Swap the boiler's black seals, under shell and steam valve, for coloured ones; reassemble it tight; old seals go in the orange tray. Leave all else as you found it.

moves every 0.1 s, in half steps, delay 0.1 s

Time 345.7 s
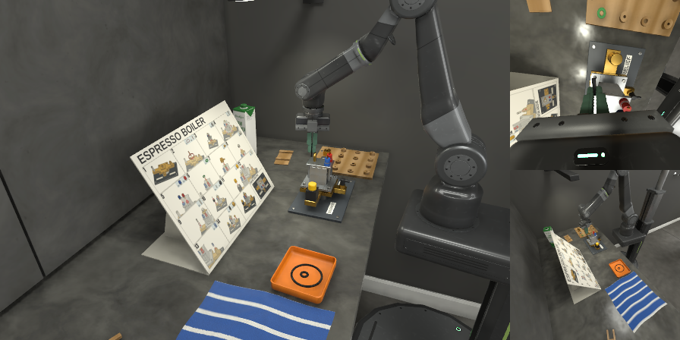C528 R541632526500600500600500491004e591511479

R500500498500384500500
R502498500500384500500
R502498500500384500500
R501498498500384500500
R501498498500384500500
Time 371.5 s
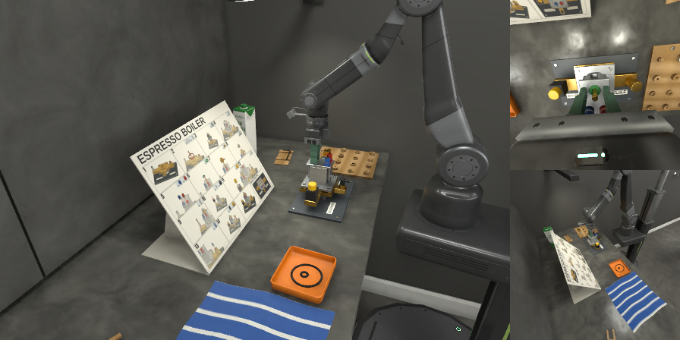C528 R542635514500600500539500592032e592509474

hold
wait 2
R503462503500502500500
R505428511500506500500
R515434536500522500500
R523466564500540500507
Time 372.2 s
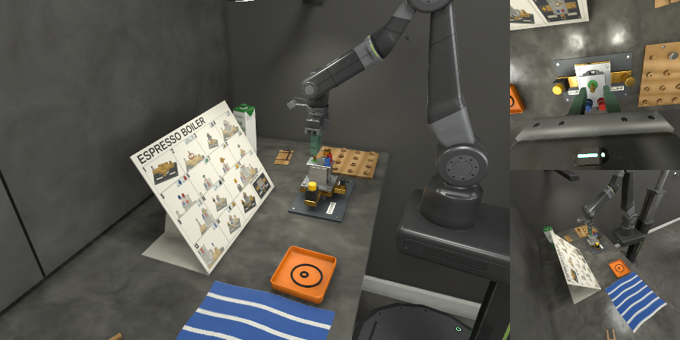C528 R542626516500600500543500590031e597507473

R531500589500554500500
R534524603500560500500
R538542608500562500500
R538550608502564500500
R538554608502564500500
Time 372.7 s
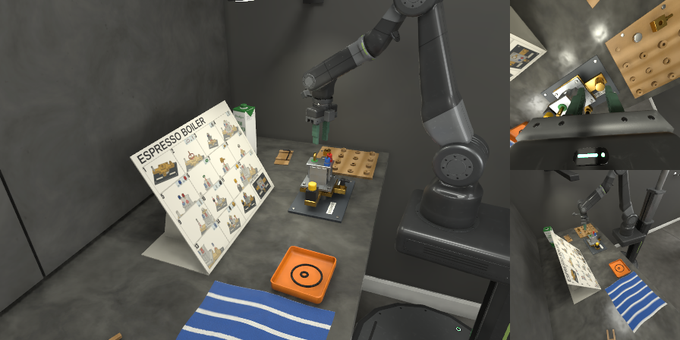C528 R551630541500600499582501558038e595510484

R538554608502564500500
R538554608502564500500
R538554608502564500500
R538554608502564500500
R537552606502564500500
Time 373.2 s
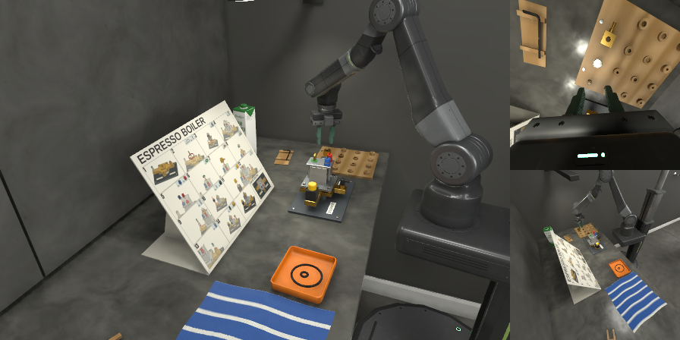C528 R561644570500600499600500502038e589521506

R535548599502560500500
R530542583502552500500
R518526549502530500500
R508508517502510501500
hold
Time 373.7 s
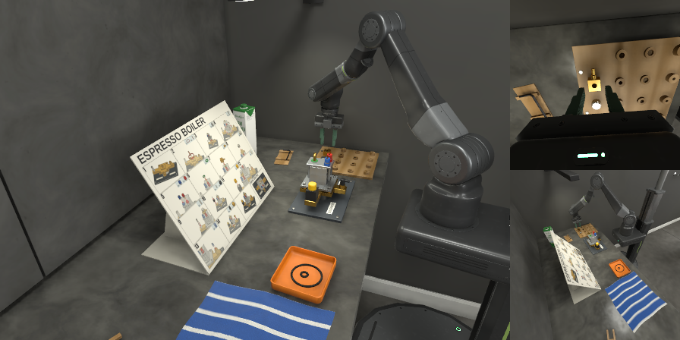C528 R568655591500600500592500461038e589534524

R499498496500500500500
hold
hold
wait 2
R501496496
hold
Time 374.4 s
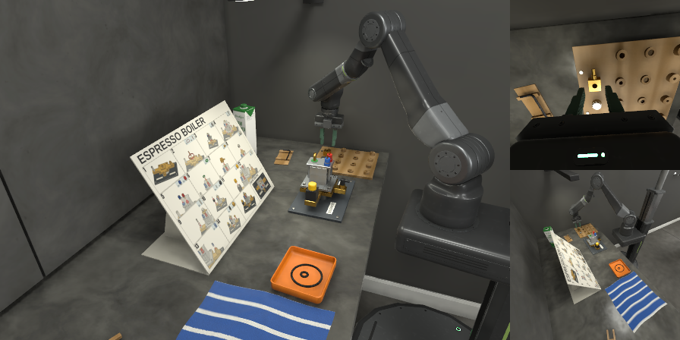C528 R568654590500600500592500460038e589534524

R499498496
hold
hold
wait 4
R501520496
R499542496
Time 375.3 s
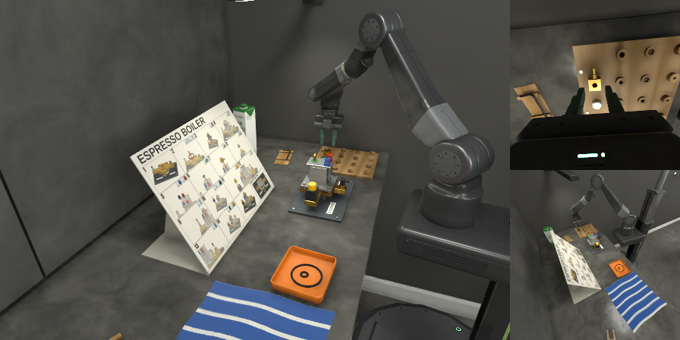C528 R568654590500600500592500460038e589534524

R499550496
R499540496
R501522498
R500506498
hold
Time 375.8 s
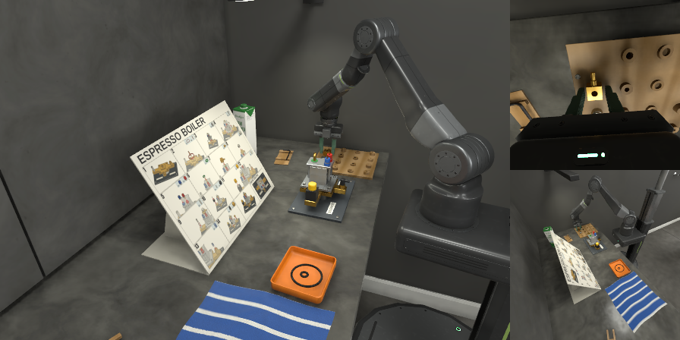C528 R568665590500600499592500461038e586539528

R500498498502500500462
hold
hold
hold
hold
